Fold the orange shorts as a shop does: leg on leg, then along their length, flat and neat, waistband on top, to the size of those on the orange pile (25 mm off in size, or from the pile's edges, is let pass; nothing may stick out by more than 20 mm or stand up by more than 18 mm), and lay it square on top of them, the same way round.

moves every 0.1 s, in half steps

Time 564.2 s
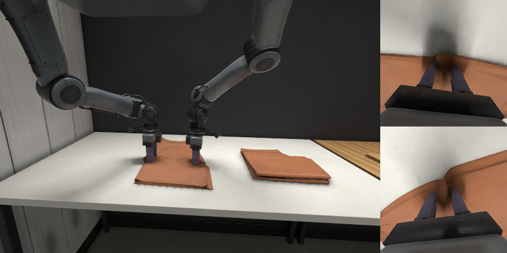C515 R508594444500600500488500401039e554482404 L457594450500600500511500599039e408511386

hold
hold
R502508496500500500506 L498506494500500500495
hold
hold
hold
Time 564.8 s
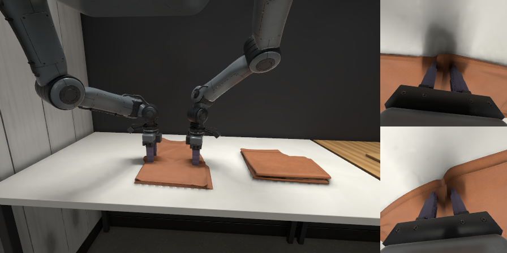C515 R508594444500600500488500401035e554482404 L457594450501600501511499599034e408512386

R502508496498500498505 L498506496498500502496
hold
R500508496500500500500
L500506494
R502506494500500500505 L500506494500500500496
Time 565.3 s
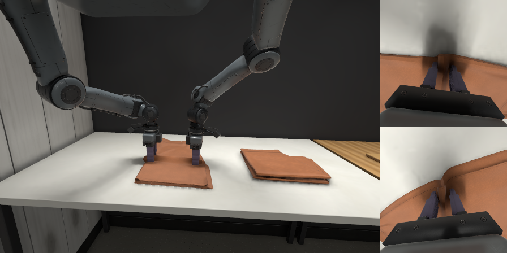C515 R508594444500600500488500401027e553482404 L457594450500600500511500599027e409511386

hold
R502508496
hold
R502508496500500500505 L498506496498500500495
hold
hold
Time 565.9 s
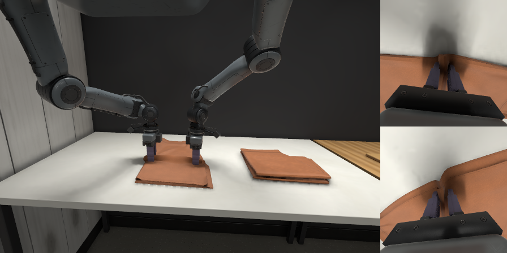C515 R508594444500600500488500401023e554482404 L457594450500600500511500599023e409511386

hold
R502508496500500500505 L500506494500500500495
hold
hold
hold
R502508496498500498504 L498506494498500500496
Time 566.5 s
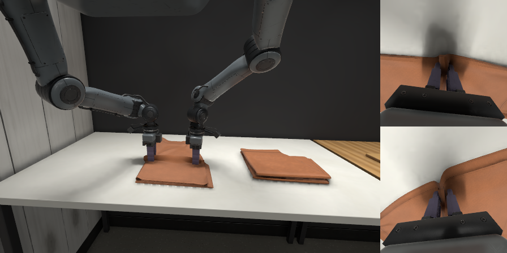C515 R507594444499600500488500401020e554482404 L457594450500600501511499599019e408511386

hold
L500506496
hold
R502508494500500500504 L500506496500500500494
hold
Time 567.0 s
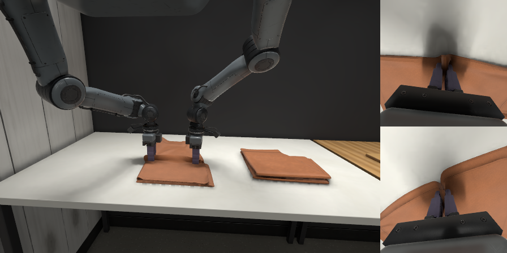C515 R507594444500600500488500401012e553482404 L457594450500600500511500599013e409511386

hold
hold
R502508496500498500490 L498506496500500500493
L498506496500500500493
L500506496500500502494
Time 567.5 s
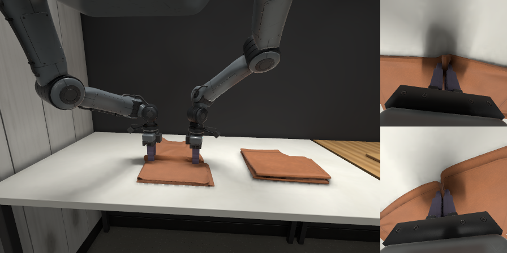C515 R507594444500600500489500401008e554482404 L457594450500600501511499599011e408512386

L500506496500500502494
L498506496498500500494
hold
hold
hold
R504498496 L500498496
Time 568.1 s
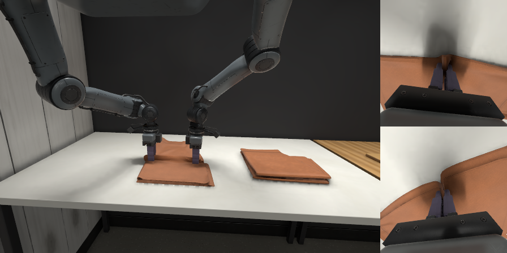C515 R507594444500600500489500401008e554482404 L457594450500600500511500599011e409511386

R504488496 L500486496
R504478498 L500476498
R502468500 L500468500
R500464500 L500464500
R500462500 L500460500
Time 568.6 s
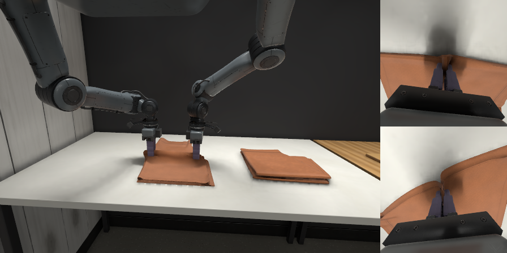C515 R508587444500600500489500401008e558479405 L457587450500600500511500599011e411513383

R502458500e517476509 L500458500
R500456500 L500458500
R500458500 L500458502
R500460500 L500460500
R500462500 L500464500
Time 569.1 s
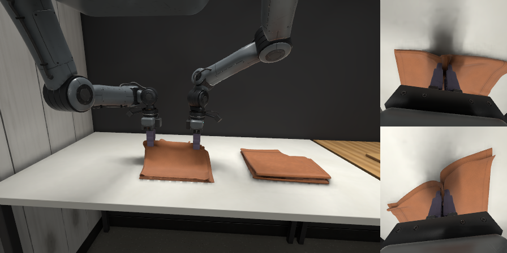C515 R508576444500600500489500401008e562474407 L457575450500600500511500599011e420514378

R500466500 L500468500
R500474500 L500472500
R500480500 L500478500e519502483
R500488500 L500488500e507502488
Le502502496
